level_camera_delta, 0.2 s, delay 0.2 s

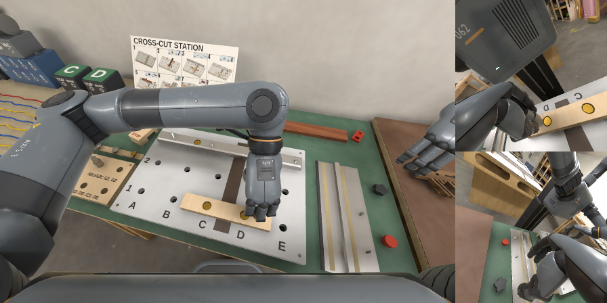R 472 358 242, -1 100 0, -76 -1 -65, 53, tips 17 12 124, 27 81 125, 6 81 125, -16 81 121. L 53 394 151, -2 100 -1, -3 1 100, 14, tips 16 -32 123, 25 -64 125, 6 -62 124, -13 -57 121. Base. Head 0 53. Camera 533, 0 80 60, 100 0 0

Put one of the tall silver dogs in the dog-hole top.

R500500500500500500500t500500500i500500500m500500500r500500500 L584528469500512499486t503484495i499511497m500505498r500500500 B500500500 E501500
